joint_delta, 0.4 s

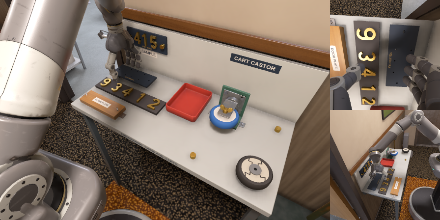R joints 8 45 32 87 -44 66 26, 658 150 87, 0 0 -100, 98 -21 0, 98, tips 0 -62 176, 30 59 178, 0 59 178, -30 59 178. Torso joints 778. Base. Camera 26 -304 597, 64 27 -72, 35 -93 -4

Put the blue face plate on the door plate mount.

R495521493473496504490501t500500499i500500500m500500500r500500500 B500500500
